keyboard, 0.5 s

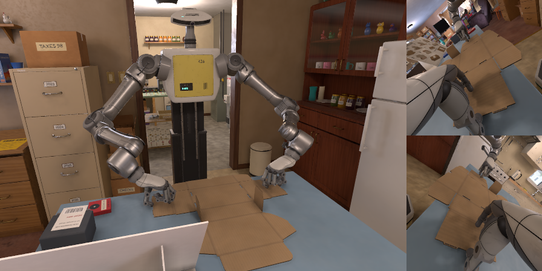R -173 535 794, 10 100 0, 99 -10 8, 34, tips 14 14 122, 17 82 123, 7 47 80, -11 43 71. L 292 535 912, -8 100 -4, 91 9 41, 35, tips 14 -13 122, 17 -82 123, 6 -47 80, -11 -43 71. Base. Camera 542, -1 31 95, 100 2 0

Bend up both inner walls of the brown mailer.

R> d3 r19 s1 x14 thumb 0 5 1 L> a2 r19 s1 x15 thumb 1 -6 0
